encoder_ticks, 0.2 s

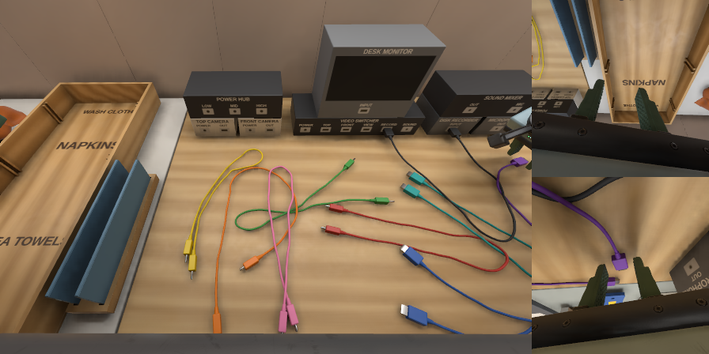R joints 114 66 -90 77 58 -81 88, 574 -610 27, 15 -48 -87, 95 30 0, 37. L joints 139 76 -78 114 99 -100 24, 460 391 234, 25 -7 -97, 26 97 0, 45. Torso joints 336. Base. Head 0 53. Camera 212 0 428, 60 0 -80, 0 -100 0
3348,2795,1029,2927,2711,1124,3054,37,3625,2911,1157,3340,3174,912,2326,45,336,0,0,2048,2049,2650

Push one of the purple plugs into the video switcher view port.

3333,2793,1028,2923,2707,1139,3062,37,3625,2911,1157,3340,3174,912,2326,45,336,0,0,2048,2049,2649
